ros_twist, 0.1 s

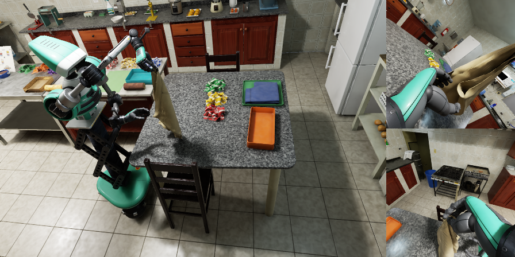R 559 14 1403, 53 0 -85, 0 -100 0, 0, tips 15 50 121, 29 53 125, 5 55 126, -13 49 121, -28 51 109. L 427 -25 1075, 98 -20 -2, -20 -98 0, 56, tips 15 -11 125, 21 -82 125, 4 -83 125, -13 -83 122, -28 -85 109. Base. Camera 1069 -1245 2109, -19 71 -68, 98 14 -13

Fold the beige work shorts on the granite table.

right_twist: {linear: {x: 0.000, y: 0.000, z: 0.000}, angular: {x: 0.00, y: 0.00, z: 0.00}}
right_gripper: {position: 0.000}
right_thumb: {thumb_x: 0.000, thumb_y: 0.000, thumb_z: 0.000}
right_index: {index_x: 0.000, index_y: 0.000, index_z: 0.000}
right_middle: {middle_x: 0.000, middle_y: 0.000, middle_z: 0.000}
right_ring: {ring_x: 0.000, ring_y: 0.000, ring_z: 0.000}
right_little: {little_x: 0.000, little_y: 0.000, little_z: 0.000}
left_twist: {linear: {x: 0.082, y: 0.003, z: -0.007}, angular: {x: 0.00, y: 0.00, z: 0.00}}
left_gripper: {position: 0.062}
left_thumb: {thumb_x: -0.001, thumb_y: 0.028, thumb_z: 0.000}
left_index: {index_x: 0.000, index_y: -0.024, index_z: 0.000}
left_middle: {middle_x: 0.000, middle_y: -0.020, middle_z: 0.000}
left_ring: {ring_x: -0.001, ring_y: -0.021, ring_z: 0.000}
left_little: {little_x: 0.005, little_y: -0.010, little_z: 0.000}
cmd_vel: {linear: {x: 0.000, y: 0.000}, angular: {z: 0.00}}
